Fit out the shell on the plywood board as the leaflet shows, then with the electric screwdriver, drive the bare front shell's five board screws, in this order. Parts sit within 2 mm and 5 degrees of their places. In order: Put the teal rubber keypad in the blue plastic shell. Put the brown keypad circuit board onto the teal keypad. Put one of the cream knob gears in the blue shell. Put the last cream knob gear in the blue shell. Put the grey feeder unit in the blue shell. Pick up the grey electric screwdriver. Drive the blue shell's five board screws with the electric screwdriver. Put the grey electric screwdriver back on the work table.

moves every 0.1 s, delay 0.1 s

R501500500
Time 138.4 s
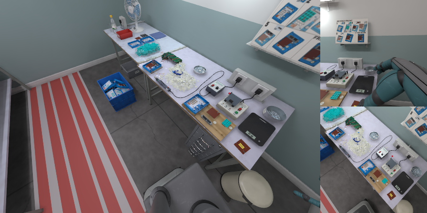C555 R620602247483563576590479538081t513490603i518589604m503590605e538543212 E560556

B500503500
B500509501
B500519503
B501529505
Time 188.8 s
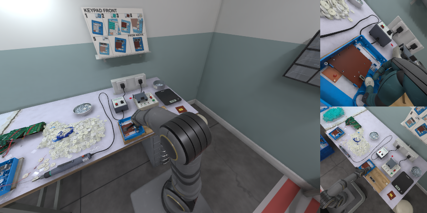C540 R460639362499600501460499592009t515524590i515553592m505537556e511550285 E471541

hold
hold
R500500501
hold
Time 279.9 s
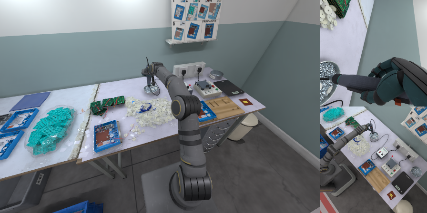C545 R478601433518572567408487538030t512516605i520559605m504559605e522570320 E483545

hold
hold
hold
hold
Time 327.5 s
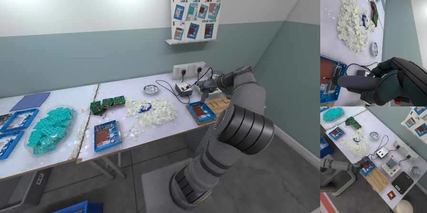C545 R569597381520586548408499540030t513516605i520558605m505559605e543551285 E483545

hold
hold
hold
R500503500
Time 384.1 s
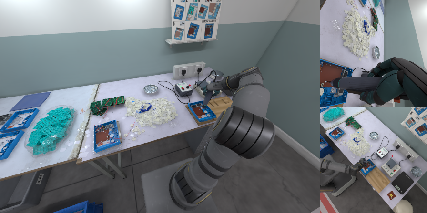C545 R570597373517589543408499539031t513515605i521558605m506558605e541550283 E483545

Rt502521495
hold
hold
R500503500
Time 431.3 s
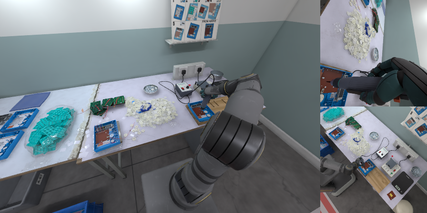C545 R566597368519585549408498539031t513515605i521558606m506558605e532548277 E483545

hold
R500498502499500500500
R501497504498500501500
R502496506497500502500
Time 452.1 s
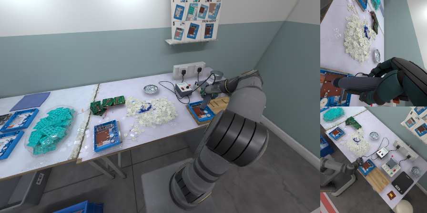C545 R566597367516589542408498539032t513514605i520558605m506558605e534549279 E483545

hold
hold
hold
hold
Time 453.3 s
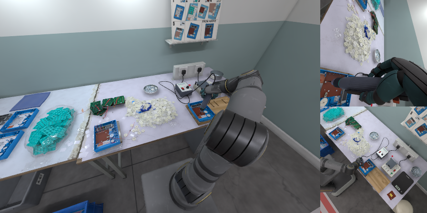C545 R566597367516589542408498539032t513514605i520558605m506558605e534549279 E483545

hold
hold
hold
hold
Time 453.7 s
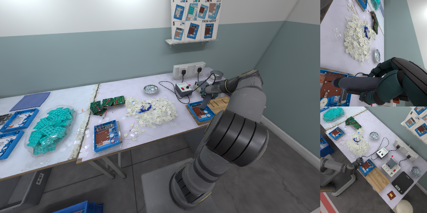C545 R566597367516589542408498539031t513514605i520558605m505558605e534549279 E483545

hold
hold
hold
hold
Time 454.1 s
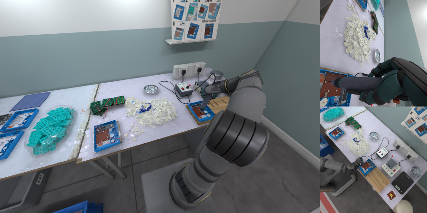C545 R566597367516589542408498539031t513514605i520558605m505558605e534549279 E483545

hold
hold
hold
Rt499516497
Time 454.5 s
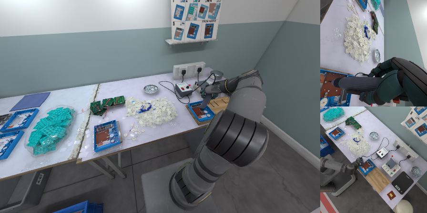C545 R566597367516589542408498539031t513514605i520558605m505558605e534549279 E483545

hold
hold
hold
hold
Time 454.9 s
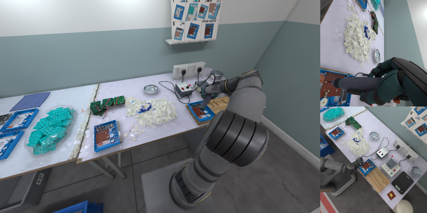C545 R566597367516589542408498539031t512514605i520558605m505558605e534549279 E483545

hold
hold
hold
hold
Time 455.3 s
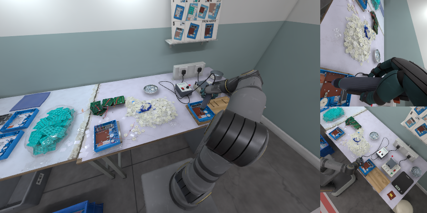C545 R566597367516589542408498539031t512514605i520558605m505558605e534549279 E483545

hold
hold
hold
hold
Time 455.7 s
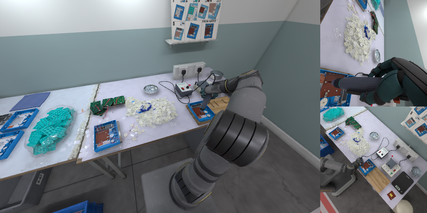C545 R566597367516589542408498539031t512514605i520558605m505558605e534549279 E483545

hold
hold
Rt500514498i499493499m500494498
Rt500512498i499494499
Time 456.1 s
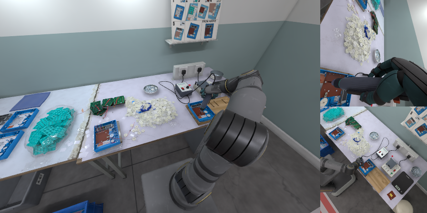C545 R566597367516589542408498539031t512514605i520558605m505558605e534549279 E483545

Rt500511498m500495498
Ri499495498
Rt500510499i499495499
Rm500495499
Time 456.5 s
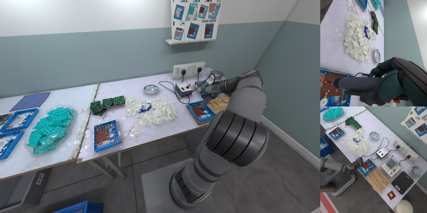C545 R566597367516589542408498539032t512513605i520558605m505558605e534549279 E483545

Rm500496499
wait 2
Rt500510499
Rt501514498i499493499m500494498
Rt501516497i499492498m500493497
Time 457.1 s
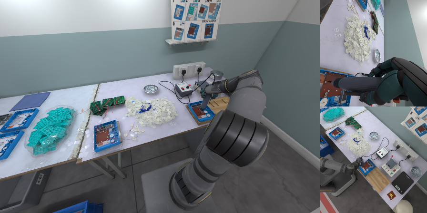C545 R566597367516589542408498539033t512513605i520559606m505559606e534549279 E483545

Rt501517497
Rt501516497
hold
hold
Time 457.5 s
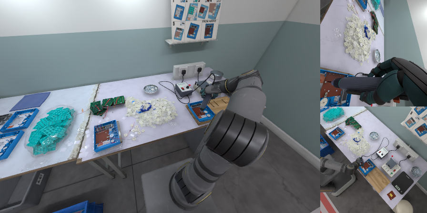C545 R566597367516589542408498539031t513514605i521558606m505558605e534549279 E483545

hold
hold
hold
hold
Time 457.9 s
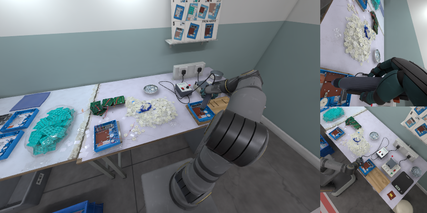C545 R566597367516589542408498539031t513514605i521558606m505558605e534549279 E483545

hold
hold
hold
hold
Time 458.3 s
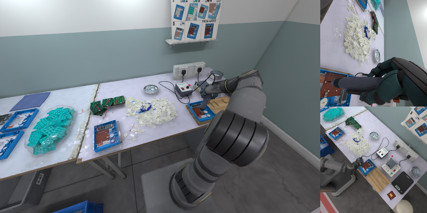C545 R566597367516589542408498539031t513514605i521558606m505558605e534549279 E483545

hold
hold
hold
hold
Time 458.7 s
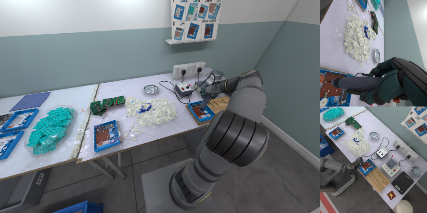C545 R566597367516589542408498539031t513514605i521558606m505558605e534549279 E483545

hold
hold
hold
hold
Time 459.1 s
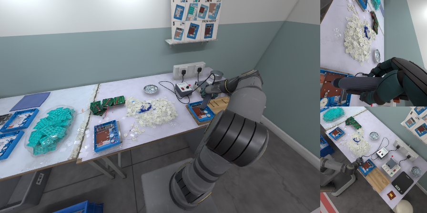C545 R566597367516589542408498539031t513514605i521558606m505558605e534549279 E483545

hold
hold
hold
hold
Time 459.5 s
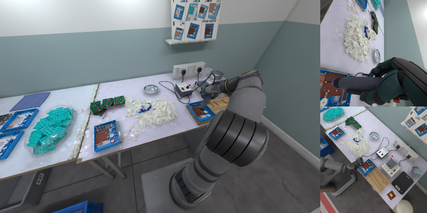C545 R566597367516589542408498539031t513514605i521558606m505558605e534549279 E483545

hold
hold
hold
hold
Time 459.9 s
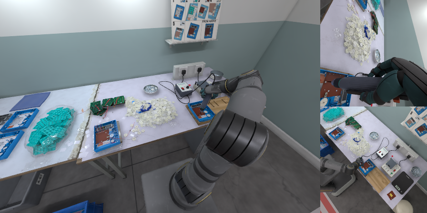C545 R566597367516589542408498539031t513514605i521558606m505558605e534549279 E483545

hold
hold
hold
hold
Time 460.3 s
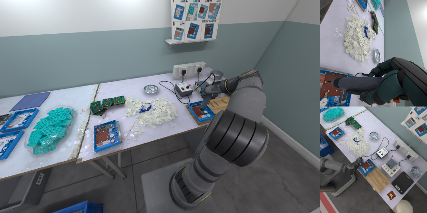C545 R566597367516589542408498539031t513514605i521558606m505558605e534549279 E483545

hold
hold
hold
hold
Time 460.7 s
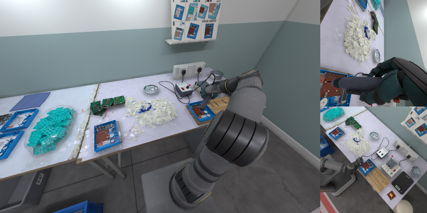C545 R566597367516589542408498539031t513514605i521558606m505558605e534549279 E483545

hold
hold
hold
hold
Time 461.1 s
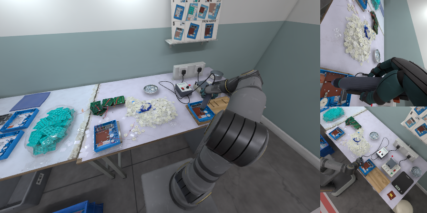C545 R566597367516589542408498539031t513514605i521558606m505558605e534549279 E483545

hold
hold
hold
hold
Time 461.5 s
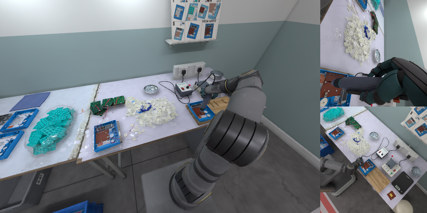C545 R566597367516589542408498539031t513514605i521558606m505558605e534549279 E483545

hold
hold
hold
hold
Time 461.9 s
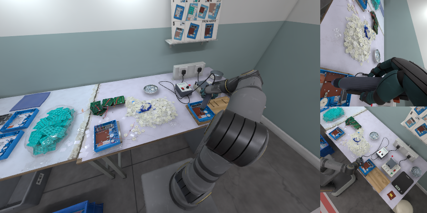C545 R566597367516589542408498539031t513514605i521558606m505558605e534549279 E483545

hold
hold
hold
R500499500
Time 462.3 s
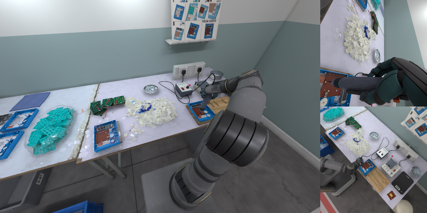C545 R566597367516589542408498539031t513514605i521558606m505558605e534549279 E483545

R501499500
hold
R502499500
hold
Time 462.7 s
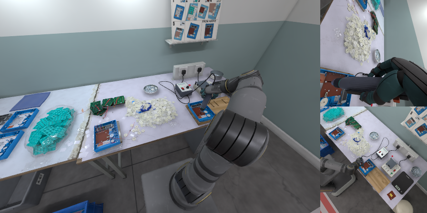C545 R566597367516589542408498539031t513514605i521558606m505558605e535549279 E483545

hold
hold
hold
hold
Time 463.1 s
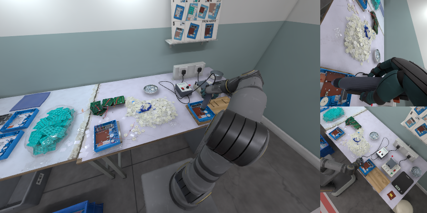C545 R566597367516589542408498539031t513514605i521558606m505558605e535549279 E483545

hold
hold
hold
hold
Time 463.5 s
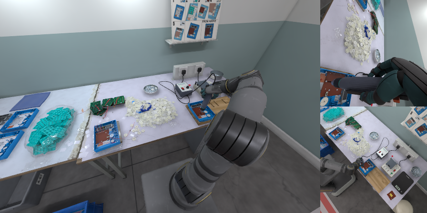C545 R566597367516589542408498539031t513514605i521558606m505558605e535549279 E483545

R499499499
hold
hold
Ri498491498m500493498
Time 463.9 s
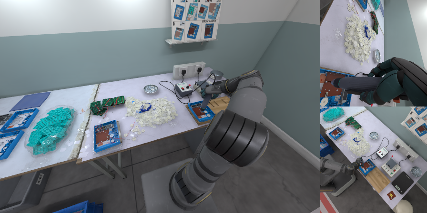C545 R566597367516589542408498539031t513514605i521558606m505558605e534549279 E483545

hold
hold
hold
hold
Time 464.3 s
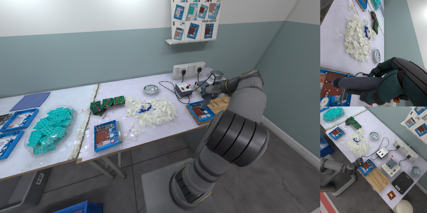C545 R566597367516589542408498539031t513514605i520558606m505559606e534549279 E483545

hold
hold
hold
hold
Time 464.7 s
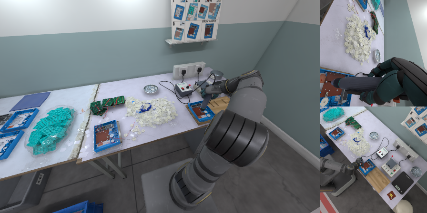C545 R566597367516589542408498539031t513514605i520558606m505559606e534549279 E483545

hold
R500499501
hold
hold
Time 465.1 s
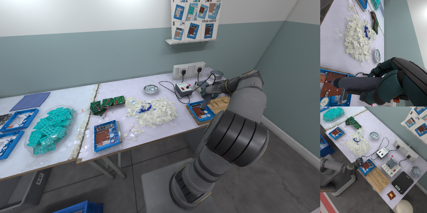C545 R566597367516589542408498539031t513514605i520558606m505559606e534549279 E483545

hold
hold
hold
hold
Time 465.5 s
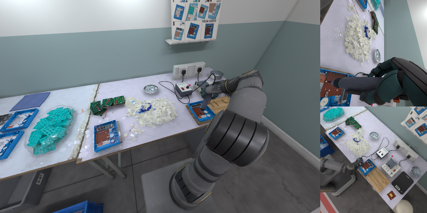C545 R566597367516589542408498539031t513514605i520558606m505559606e535549279 E483545

hold
hold
R500499500
R500501500
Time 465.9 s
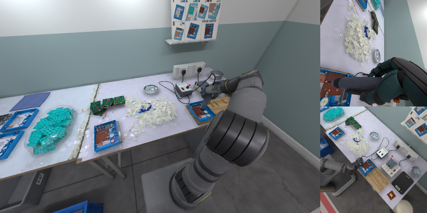C545 R566597367516589542408498539031t513514605i520558606m505559606e535549279 E483545

R500502500
R500502500
R500502500
R500502500
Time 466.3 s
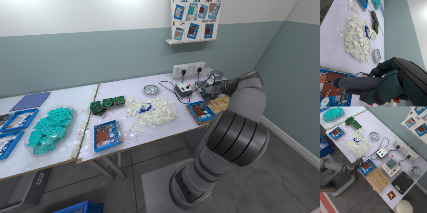C545 R566598367516589542408498539031t513514605i520558606m505559606e535549279 E483545

R500502500
R500502500
R500502500
hold
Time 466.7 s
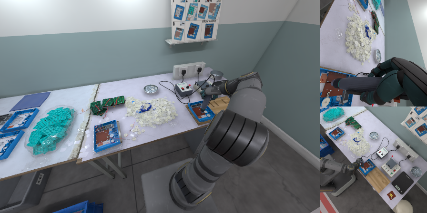C545 R566599367516589542408498539031t512514605i520558606m505559606e535549279 E483545

hold
hold
hold
hold
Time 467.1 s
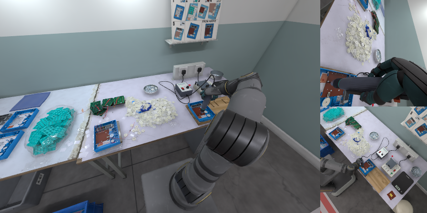C545 R566599367516589542408498539031t513514605i520558606m505559606e535549279 E483545

hold
hold
hold
hold
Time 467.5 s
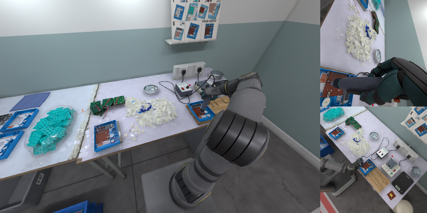C545 R566599367516589542408498539031t513514605i520558606m505559606e535549279 E483545

hold
hold
hold
hold
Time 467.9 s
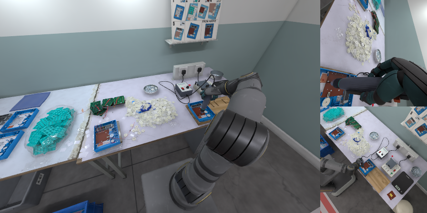C545 R566599367516589542408498539031t513514605i520558606m505559606e535549279 E483545

hold
hold
R499497500
R499495500t502513498i499493498m500494498
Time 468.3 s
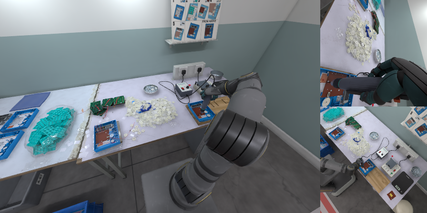C545 R566599367516589542408498539031t513514605i520558606m505559606e535549279 E483545

R500493501t502512498m500495498
R500493501t501511498i499494498
Rt500510498
Ri499494499m500496499
